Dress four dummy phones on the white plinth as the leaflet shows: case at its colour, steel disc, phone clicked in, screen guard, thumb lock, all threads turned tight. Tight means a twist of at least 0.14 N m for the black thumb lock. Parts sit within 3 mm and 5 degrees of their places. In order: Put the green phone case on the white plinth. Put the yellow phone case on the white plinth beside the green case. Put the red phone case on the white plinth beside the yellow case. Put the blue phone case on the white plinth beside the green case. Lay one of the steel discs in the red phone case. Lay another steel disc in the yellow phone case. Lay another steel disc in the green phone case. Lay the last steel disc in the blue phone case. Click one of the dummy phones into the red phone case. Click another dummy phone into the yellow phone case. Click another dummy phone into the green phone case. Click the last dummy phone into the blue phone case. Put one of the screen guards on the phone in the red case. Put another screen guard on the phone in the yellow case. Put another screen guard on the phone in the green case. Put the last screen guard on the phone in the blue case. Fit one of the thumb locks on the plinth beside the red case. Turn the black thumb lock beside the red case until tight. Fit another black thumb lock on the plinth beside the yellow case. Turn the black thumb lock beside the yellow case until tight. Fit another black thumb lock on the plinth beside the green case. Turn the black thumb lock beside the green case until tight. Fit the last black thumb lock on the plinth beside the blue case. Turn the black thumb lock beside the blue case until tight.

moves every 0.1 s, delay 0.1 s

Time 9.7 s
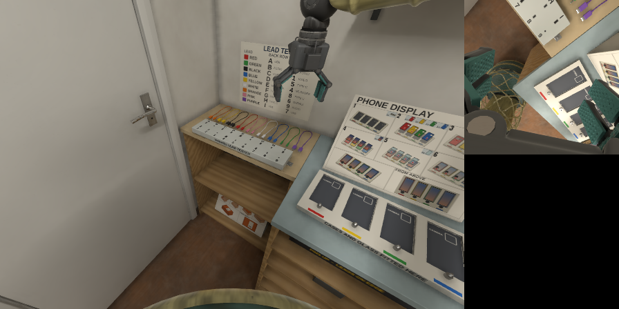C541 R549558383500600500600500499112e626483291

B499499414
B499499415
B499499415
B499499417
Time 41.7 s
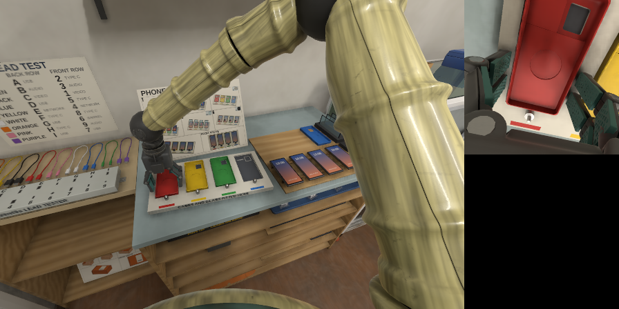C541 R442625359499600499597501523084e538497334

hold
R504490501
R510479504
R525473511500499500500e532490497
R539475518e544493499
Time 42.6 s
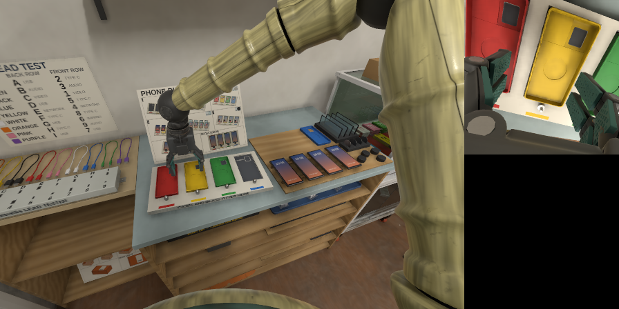C541 R466614370499600500597501525084e565494333

R553500525e543505498
R553500525500499499495e542506497
R554500525e541507495
R554500524e540507494
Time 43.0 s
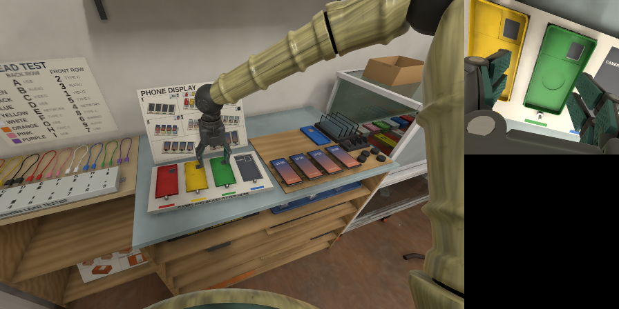C541 R489614381499600500596501526078e584497331

R553500525500499499500e539508494
R553500525e537509493
R553500525e536510492
R554499525e535510492
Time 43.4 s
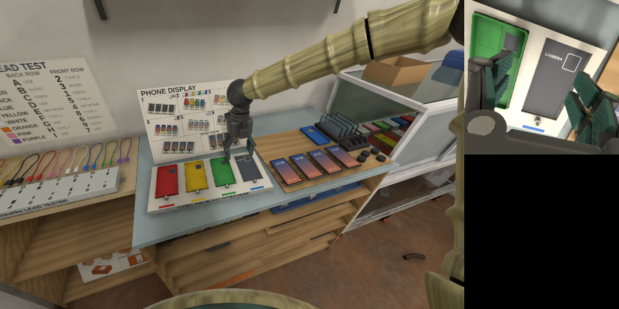C541 R513615392499600499596501527079e601501328

R553499525500499500500e532510492
R553500525e530511492
R553500525501499499500e529513492
R553500525e527513492
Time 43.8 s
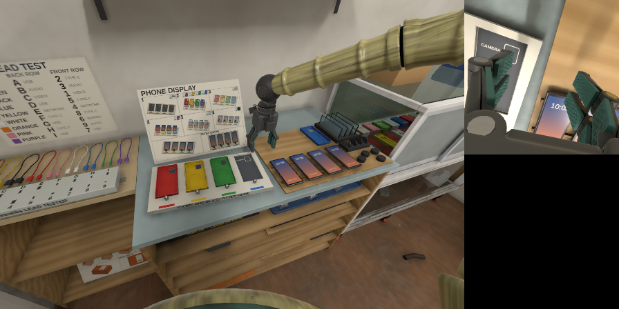C541 R536615403499600499596501528079e615506325

R553500524500499499500e524513493
R553499525e522513494
R553500525e521513494
R553500525501499499500e519513495
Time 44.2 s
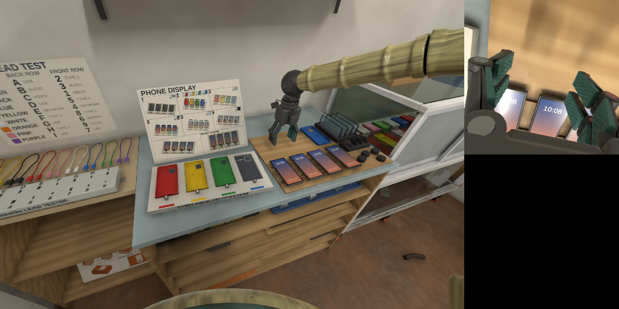C541 R559614414499600499596501530079e626513322

R552499525e516513496
R553499525e514514497
R553500524500499500500e513515499
R553502524e511516501
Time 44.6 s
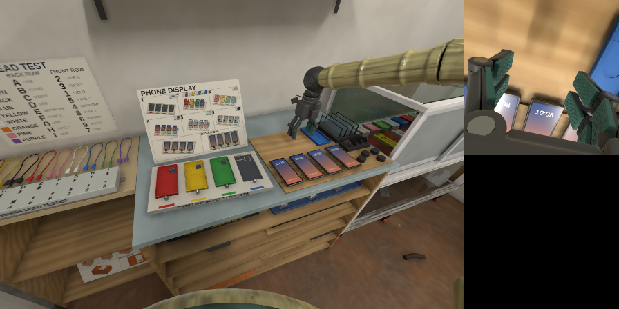C541 R582614424500600500595500531079e633519321

R548509523e507517504
R540516520e505518506
R528517514e503515506
R516515508e502510503
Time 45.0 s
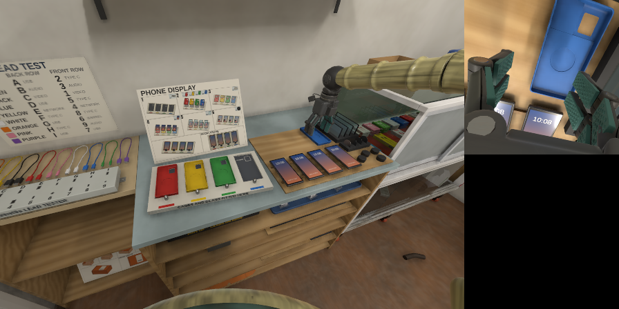C541 R602619433499600499595501531079e635527323

R506509503
R500502501501499499500
hold
hold
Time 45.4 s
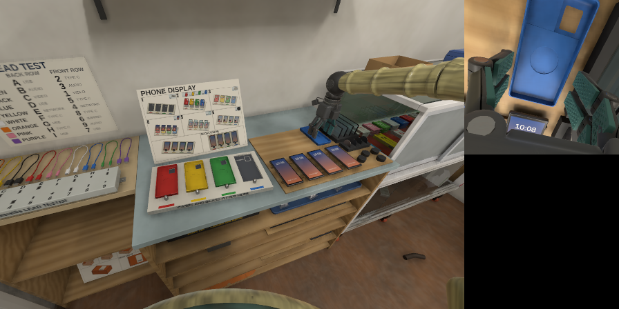C541 R605622435500600500595500532079e635528324

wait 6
R499499499
hold
hold
hold
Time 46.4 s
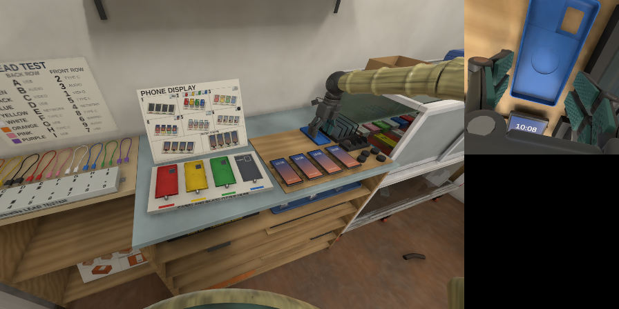C541 R605622435500600500595500532079e635528323

R499505500
R499510500500501500500
R499512500
R500510500
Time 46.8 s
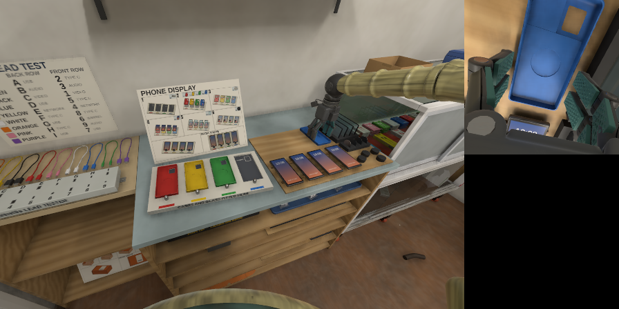C541 R605626435500600500595500531079e635529324

R500506500
R499501500
hold
hold
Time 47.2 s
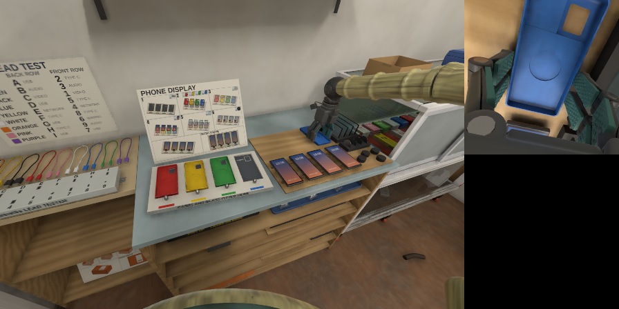C541 R605627435500600500595500531079e635530325

R499500500500500500491
R500500500
hold
hold
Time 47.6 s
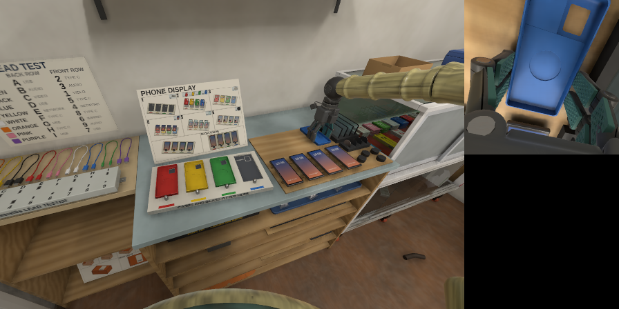C541 R605627435500600500595500531075e635530325

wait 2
R495489497
R489479493e501489493
R476473484e501483490
R463475476500501500500e499478488
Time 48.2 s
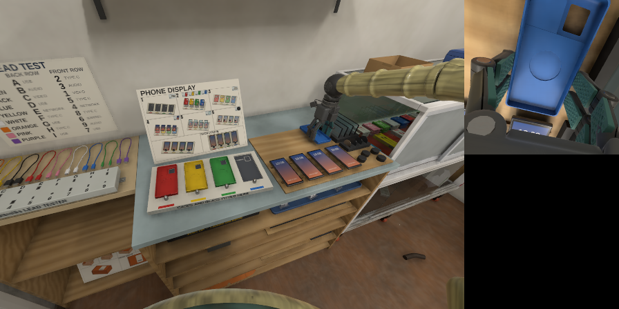C541 R602622433500600500595500531075e635525322

R455484471e497478490
R451493468499501500500e495482493
R450499467499502500500e493484496
R449500467e490484497
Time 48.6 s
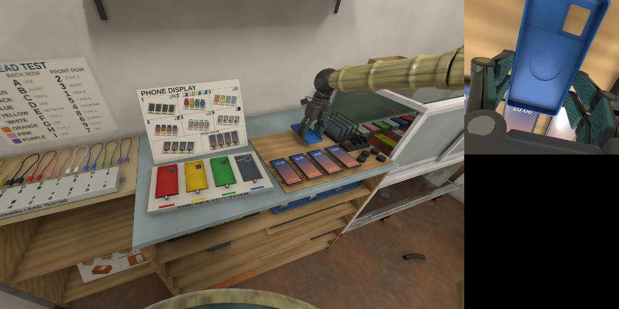C541 R582616420500600501595499530075e633516318

R449500467e488484499
R449499468500501501500e486485501
R449500467499502501500e485485502
R450500467e482485503
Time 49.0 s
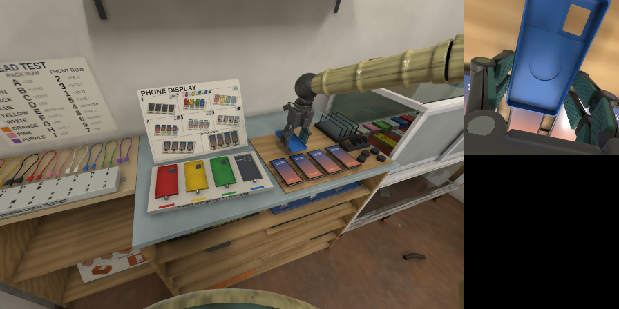C541 R561616406500600501596499528075e627509318

R450500468500501500500e480485504
R449500468500502500500e477485505
R449500467e475485505
R450500468499501501500e474486506
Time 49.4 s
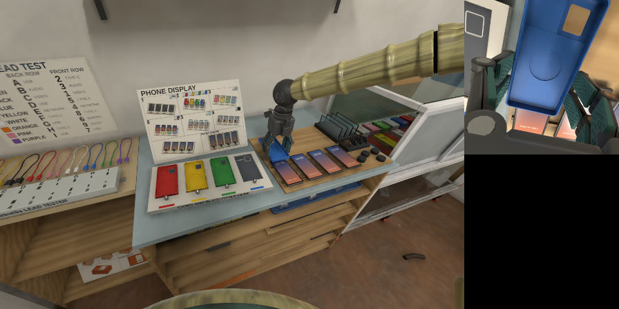C541 R539616392501600501597499525075e617502320

R453504470499501501500e473488508
R459508473e474491509
R470510480e479496508
R481509488500501501500e486499506
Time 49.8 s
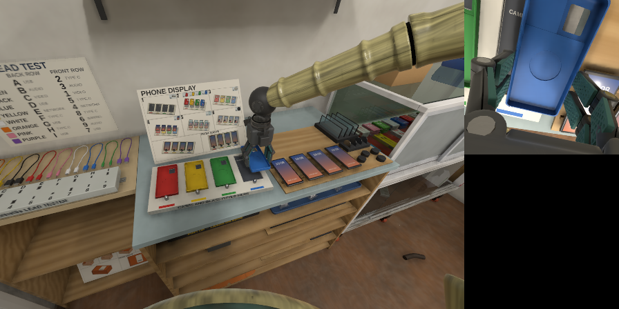C541 R521619380501600500597500524075e606498323

R491506495e494501504
R498502498500500500500e499501502
R500500500
R500500500
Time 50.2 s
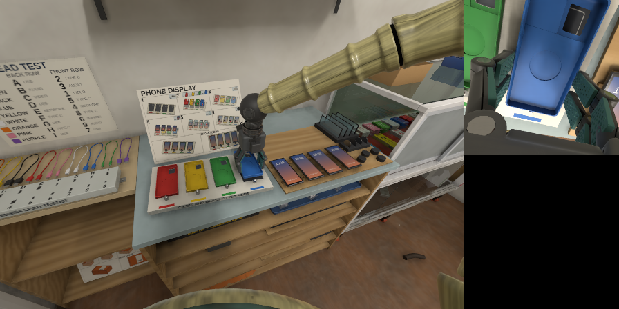C541 R517621377500600500597500524075e604498325

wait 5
R500500500
hold
hold
R501502500
R501505500500500501500
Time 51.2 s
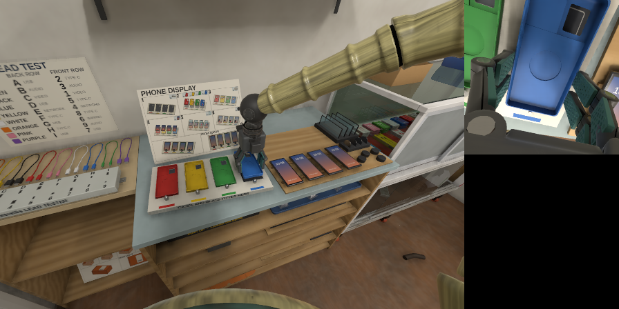C541 R517621378500600500597500524075e604498325

R500507500
R500506500
R499505500
R499505499
